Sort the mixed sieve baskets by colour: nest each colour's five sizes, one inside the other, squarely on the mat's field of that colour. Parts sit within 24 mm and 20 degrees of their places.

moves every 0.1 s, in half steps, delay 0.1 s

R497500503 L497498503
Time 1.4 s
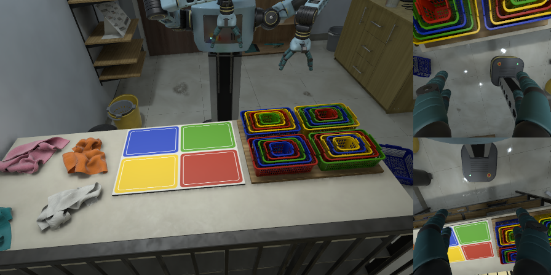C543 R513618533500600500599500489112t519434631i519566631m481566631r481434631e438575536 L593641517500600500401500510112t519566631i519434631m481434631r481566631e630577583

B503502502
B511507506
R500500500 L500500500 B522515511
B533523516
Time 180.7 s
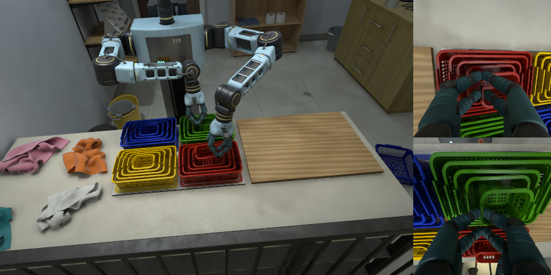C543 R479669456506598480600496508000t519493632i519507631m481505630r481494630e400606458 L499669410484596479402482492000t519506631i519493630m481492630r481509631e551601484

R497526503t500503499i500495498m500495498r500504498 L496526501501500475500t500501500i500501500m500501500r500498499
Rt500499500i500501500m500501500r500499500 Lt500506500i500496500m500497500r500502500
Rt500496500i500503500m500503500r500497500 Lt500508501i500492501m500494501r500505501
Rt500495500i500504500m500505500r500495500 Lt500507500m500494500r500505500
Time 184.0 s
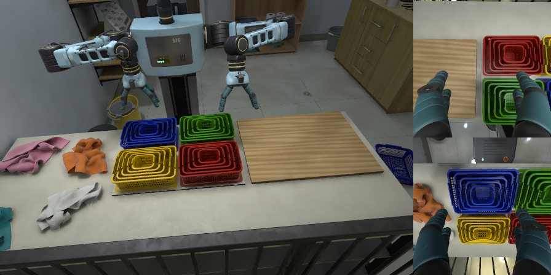C543 R420641453500600493600501509112t519433631i519566631m481566631r481434631e346599473 L520641443503591458400500492112t519566631i519434631m481434631r481566631e572598520

R350500498510502502500
R371500500510502502500
R398500500 L500498503
R435500501504500502500
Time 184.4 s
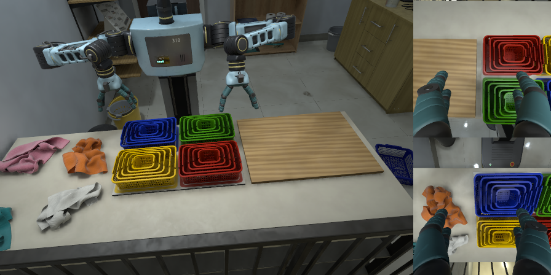C543 R397641453501600498600500508112t519433631i519566631m481566631r481434631e331603488 L520641443504591458400500492112t519566631i519434631m481434631r481566631e572598520

hold
hold
hold
hold
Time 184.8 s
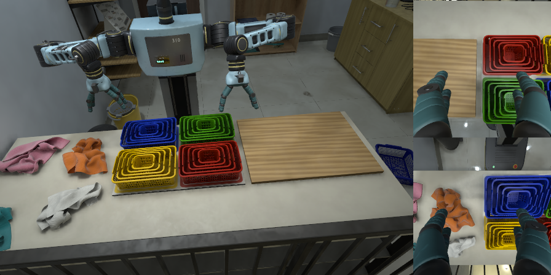C543 R389641453500600500600500509112t519433631i519566631m481566631r481434631e328604494 L520641443504591458400500492112t519566631i519434631m481434631r481566631e572598520

L500500503
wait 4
R501500501 L503500503
hold
hold
hold
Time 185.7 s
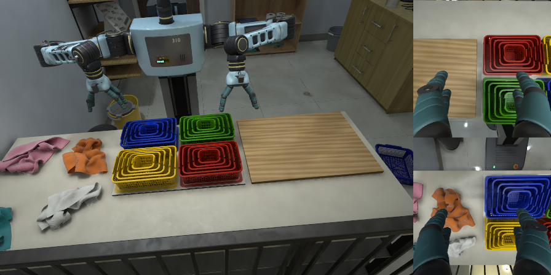C543 R389641452500600500600500509112t519433631i519566631m481566631r481434631e328604494 L520641444504591458400500492112t519566631i519434631m481434631r481566631e573598520

hold
hold
hold
hold
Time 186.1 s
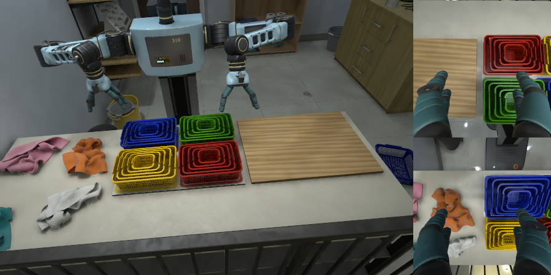C543 R389641452500600500600500508112t519433631i519566631m481566631r481434631e328604494 L521641444504591458400500492112t519566631i519434631m481434631r481566631e573598520

hold
hold
hold
hold
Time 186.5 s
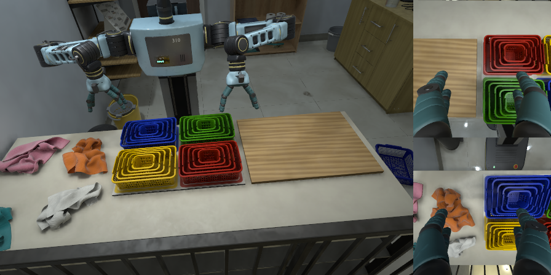C543 R389641452500600500600500508112t519433631i519566631m481566631r481434631e328604494 L521641444504591458400500492112t519566631i519434631m481434631r481566631e573598520

done
